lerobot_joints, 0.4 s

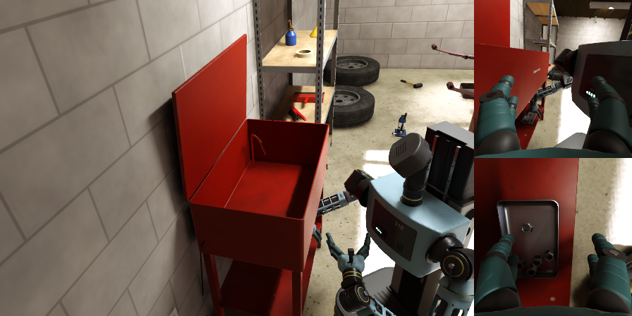R joints -48 27 30 96 -147 67 20, 118 -534 273, -11 -13 -99, -76 65 -1, 112, tips 18 -66 131, 19 66 131, -19 66 131, -19 -66 131. L joints 24 17 -23 120 -58 80 -134, 283 -24 793, -53 -84 11, -84 54 9, 112, tips 19 66 131, 19 -66 131, -19 -66 131, -19 66 131. Torso joints 330. Camera 899 686 1707, -28 -80 -52, -92 38 -9
{"right_j1.pos": -47.8, "right_j2.pos": 26.6, "right_j3.pos": 29.5, "right_j4.pos": 96.3, "right_j5.pos": -146.6, "right_j6.pos": 67.2, "right_j7.pos": 19.8, "right_grip.pos": 100, "right_thumb_x.pos": 18.4, "right_thumb_y.pos": -65.7, "right_thumb_z.pos": 131.2, "right_index_x.pos": 18.6, "right_index_y.pos": 65.7, "right_index_z.pos": 131.3, "right_middle_x.pos": -18.6, "right_middle_y.pos": 65.5, "right_middle_z.pos": 131.2, "right_ring_x.pos": -18.6, "right_ring_y.pos": -65.9, "right_ring_z.pos": 131.4, "left_j1.pos": 23.7, "left_j2.pos": 16.9, "left_j3.pos": -23.4, "left_j4.pos": 119.8, "left_j5.pos": -57.6, "left_j6.pos": 80.5, "left_j7.pos": -133.9, "left_grip.pos": 100, "left_thumb_x.pos": 18.6, "left_thumb_y.pos": 66.1, "left_thumb_z.pos": 131.0, "left_index_x.pos": 18.6, "left_index_y.pos": -66.2, "left_index_z.pos": 131.0, "left_middle_x.pos": -18.6, "left_middle_y.pos": -66.2, "left_middle_z.pos": 131.0, "left_ring_x.pos": -18.6, "left_ring_y.pos": 66.1, "left_ring_z.pos": 131.0, "t1.pos": 329.9}

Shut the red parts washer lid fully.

{"right_j1.pos": -65.3, "right_j2.pos": 13.1, "right_j3.pos": 38.2, "right_j4.pos": 107.9, "right_j5.pos": -144.1, "right_j6.pos": 61.3, "right_j7.pos": 11.0, "right_grip.pos": 100, "right_thumb_x.pos": 18.4, "right_thumb_y.pos": -65.7, "right_thumb_z.pos": 131.2, "right_index_x.pos": 18.6, "right_index_y.pos": 65.4, "right_index_z.pos": 131.0, "right_middle_x.pos": -18.6, "right_middle_y.pos": 65.7, "right_middle_z.pos": 131.0, "right_ring_x.pos": -18.6, "right_ring_y.pos": -66.4, "right_ring_z.pos": 131.4, "left_j1.pos": 23.8, "left_j2.pos": 16.9, "left_j3.pos": -23.4, "left_j4.pos": 119.9, "left_j5.pos": -57.6, "left_j6.pos": 80.4, "left_j7.pos": -133.8, "left_grip.pos": 100, "left_thumb_x.pos": 18.6, "left_thumb_y.pos": 66.1, "left_thumb_z.pos": 131.0, "left_index_x.pos": 18.6, "left_index_y.pos": -66.2, "left_index_z.pos": 131.0, "left_middle_x.pos": -18.6, "left_middle_y.pos": -66.2, "left_middle_z.pos": 131.0, "left_ring_x.pos": -18.6, "left_ring_y.pos": 66.2, "left_ring_z.pos": 131.0, "t1.pos": 329.4}
